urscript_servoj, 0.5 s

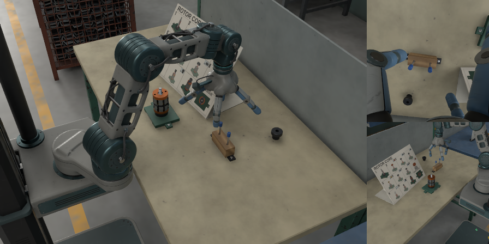R joints 62 -74 18 89 -1 73 -41, 527 -62 168, -1 0 -100, 60 80 0, 113, tips 0 -64 158, 124 0 138, 0 68 158, -124 0 138. Torso joints 594. Base. Camera -5 -918 1024, 32 67 -67, 90 -43 0
servoj([1.0875, -1.2945, 0.3226, 1.5571, -0.0154, 1.2707, -0.7090])
rq_move(75)
set_thumb([0.000, -0.064, 0.158])
set_index([0.124, 0.000, 0.138])
set_middle([0.000, 0.068, 0.158])
set_ring([-0.124, 0.000, 0.138])
set_torso([0.594])
set_base([0.000, 0.000, 0.0000])

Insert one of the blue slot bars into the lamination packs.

servoj([1.0358, -1.2659, 0.3868, 1.5291, 0.0101, 1.2277, -0.6073])
rq_move(142)
set_thumb([0.000, -0.041, 0.158])
set_middle([0.000, 0.046, 0.158])
set_base([0.000, 0.000, 0.0003])
